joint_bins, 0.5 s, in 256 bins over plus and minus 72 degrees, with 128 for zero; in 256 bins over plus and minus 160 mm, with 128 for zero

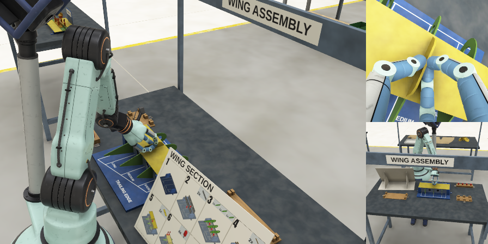R joints -53 13 139 79 -37 53, 335 254 105, 65 1 -76, 2 -100 0, 0, tips 0 -10 146, 5 4 146, -6 4 146. Torso joints 264. Base. Camera -125 -774 939, 42 73 -54, 87 -50 1

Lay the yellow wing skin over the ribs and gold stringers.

128 127 129 127 129 127 2 128 113 136 146 138 140 111 138 140 128 128 128 128
